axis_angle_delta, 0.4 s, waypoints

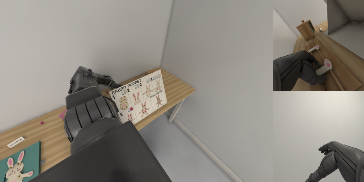R 541 -278 548, 75 63 -21, 65 -76 5, 81, tips 13 -10 103, 18 89 104, 3 90 105, -11 90 102, -24 88 86. L 312 641 21, 1 -24 -97, -100 -5 0, 16, tips 13 -20 104, 13 -60 105, 6 -36 62, -8 -34 55, -18 -32 50. Base. Head 56 46. Camera 97 68 670, 39 58 -72, 83 -56 0

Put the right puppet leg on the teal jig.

right position: 0.0 0.0 0.0; rotation: 0.31 -0.85 -0.42 0.1
left position: 0.0 -0.1 -0.2; rotation: -0.48 -0.61 -0.63 0.5; gripper: 1.1; thumb: 0.0 -0.5 0.0; index: 0.0 0.3 0.0; middle: 0.0 0.0 0.0; ring: 0.0 0.0 -0.1; little: 0.0 0.0 0.0
base: 0.0 0.0 0.0
head: -0.1 0.0
